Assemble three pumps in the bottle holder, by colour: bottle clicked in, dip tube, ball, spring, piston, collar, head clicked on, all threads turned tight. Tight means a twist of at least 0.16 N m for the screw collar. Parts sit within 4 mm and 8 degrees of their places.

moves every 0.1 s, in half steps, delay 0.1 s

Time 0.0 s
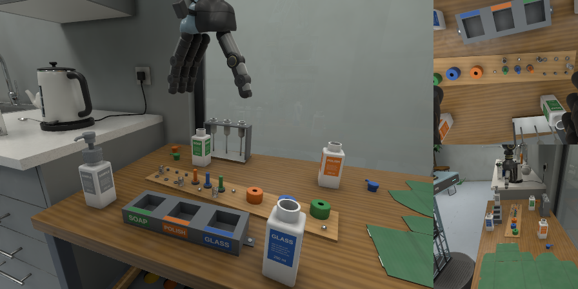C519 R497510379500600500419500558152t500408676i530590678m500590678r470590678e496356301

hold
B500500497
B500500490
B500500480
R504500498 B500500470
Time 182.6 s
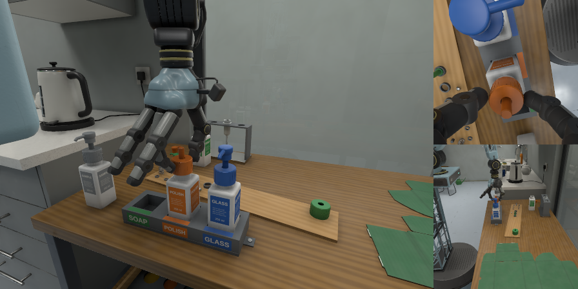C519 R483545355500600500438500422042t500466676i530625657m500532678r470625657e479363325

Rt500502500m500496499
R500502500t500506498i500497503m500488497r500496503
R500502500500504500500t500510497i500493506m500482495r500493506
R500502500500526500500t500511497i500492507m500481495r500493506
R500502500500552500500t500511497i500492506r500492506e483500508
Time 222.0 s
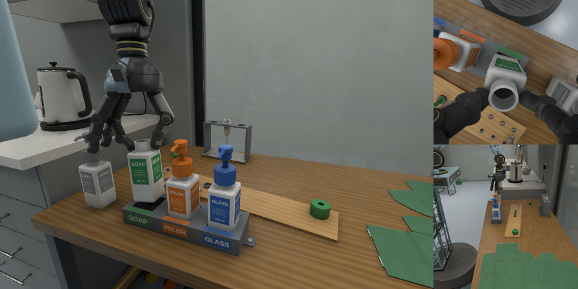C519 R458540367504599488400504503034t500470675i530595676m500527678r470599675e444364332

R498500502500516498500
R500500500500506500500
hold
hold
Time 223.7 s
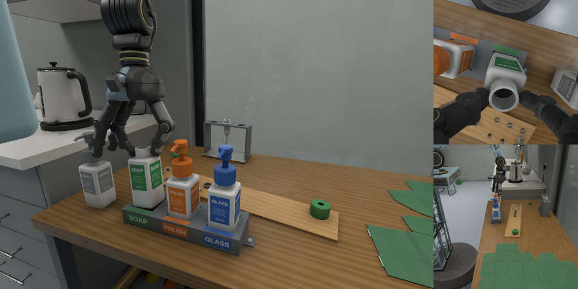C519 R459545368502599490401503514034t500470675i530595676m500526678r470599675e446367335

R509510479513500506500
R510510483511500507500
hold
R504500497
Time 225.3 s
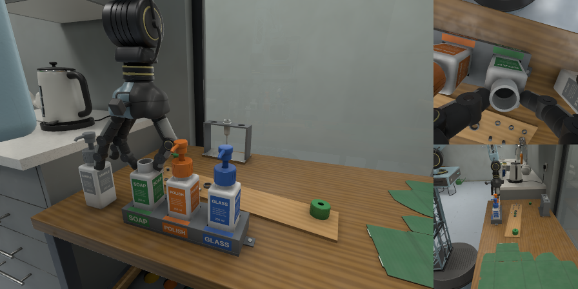C519 R460551364498600499401498516033t500471675i530595676m500527678r470599675e457369337

R500528498
hold
R500524498
R500518498
R500512498
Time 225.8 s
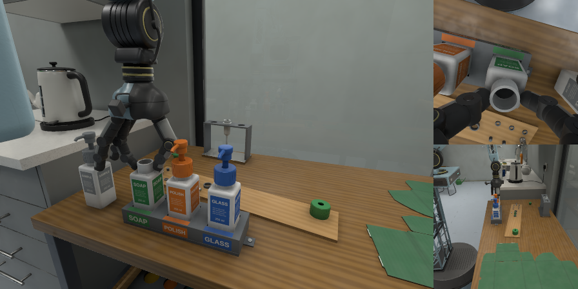C519 R460551364498600500401498516033t500471674i530595676m500528677r470599675e457369337

R500506498
R500500498
R500496498
R500494498
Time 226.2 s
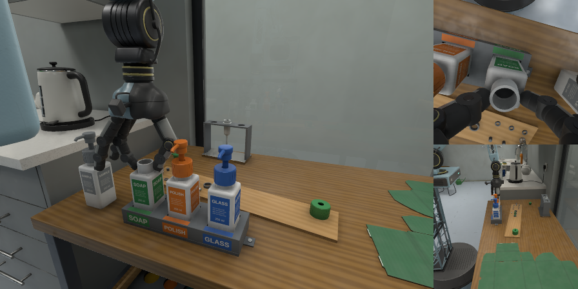C519 R460551364498600499401498516033t500471674i530595676m500527678r470599675e457369337

R500494498
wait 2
R500496498t500512497i500499501m500477492
R500498498t500509498m500482494
R500498498498488500500t500507498m500485495
R500500498498476500500t500505499m500488496
R498500498500466500500t500504499m500490496
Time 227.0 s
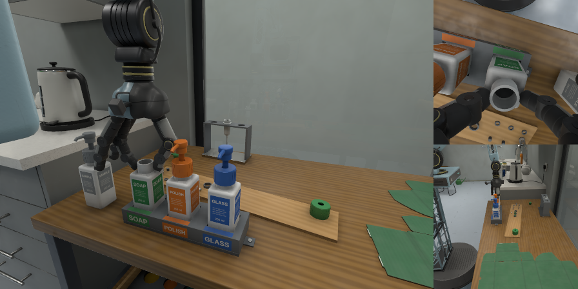C519 R460551364498600499401498513033t500471675i530594677m500527678r470599675e457369337

R498500498500460500500t500504499m500491497
R498500500500460500500t500504499i500501499m500491497
R498500502500464500500i500502499r500501499
R498500502500476500500t500506499i500504498m500490498r500502499
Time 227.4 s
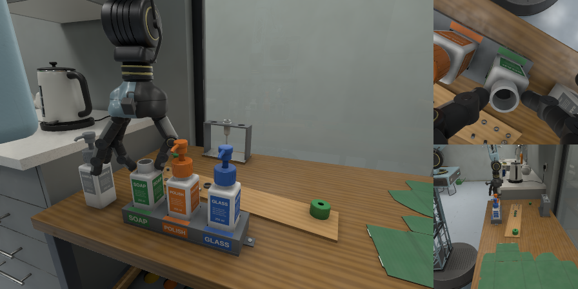C519 R460551364498600498401498490040t500467676i530594677m500530679r470599675e458369337

Ri500504498
R500502500t500507498i500505498m500489497r500501499
R500502500i500504498r500502498
Ri500504498m500490497r500503498
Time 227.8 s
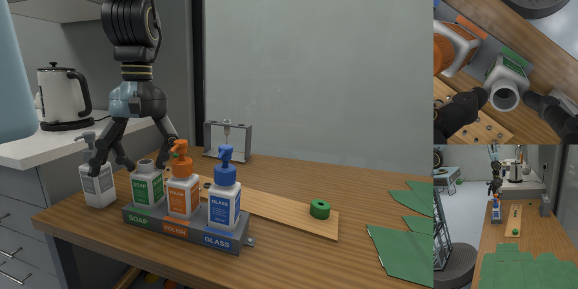C519 R460550364498600498402498480043t500465676i530599674m500532679r470601674e459369337

Rt500505499i500508495m500493498r500508495
Rt500502500i500516490m500498499r500515490
R500486500t500499500i500518488m500501499r500516489
R500468500i500515488m500502499r500514490e492476473
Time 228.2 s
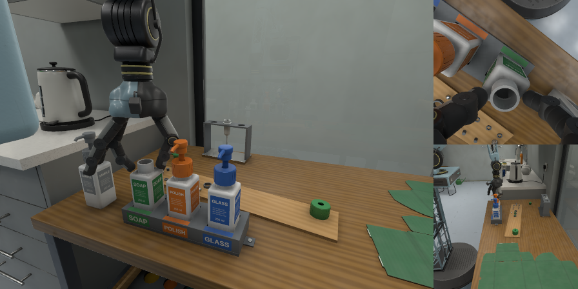C519 R460551364498600498402498480044t500465676i530609669m500532679r470609669e459369337

R500460498i500509492r500509493e491470467
R500466498r500506495e494476473
R500482500e498486484
R500494500e499496494
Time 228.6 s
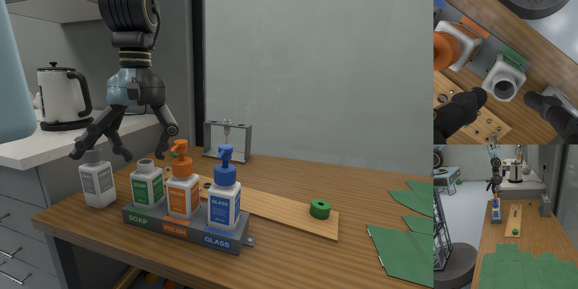C519 R460544364498600498402498479046t500464676i530624658m500534678r470623658e458364331

hold
hold
Rt500497501m500503501
Rt500484504m500516504
Rt500463505m500536504
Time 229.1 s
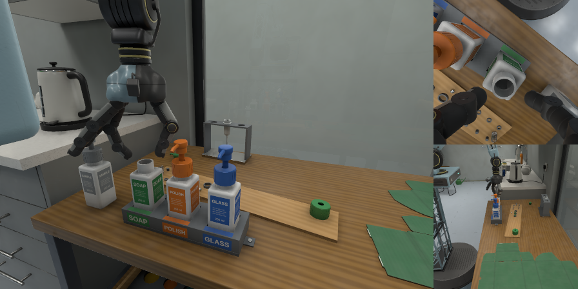C519 R460543364498600498402498479050t500463677i530624657m500536679r470625657e457363330

Rt500451500m500547500
Rt500462497m500540496
hold
Rt500487495
